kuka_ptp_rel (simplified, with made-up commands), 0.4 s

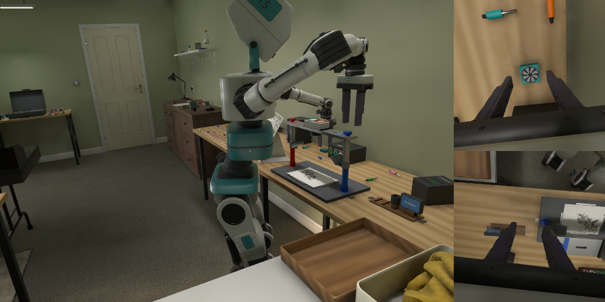R joints 124 34 -105 102 -61 90 39, 420 -140 337, -1 0 -100, -42 91 0, 52. L joints 77 57 -100 42 -79 70 -76, 496 589 38, 0 0 -100, 87 50 0, 69. Torso joints 381. Base. Camera 74 -1229 576, -11 95 -29, 99 9 -7

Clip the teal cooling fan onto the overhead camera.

L: PTP_REL {A1 -2.49, A2 -2.12, A3 0.56, A4 -3.82, A5 1.16, A6 -1.39, A7 -1.93}
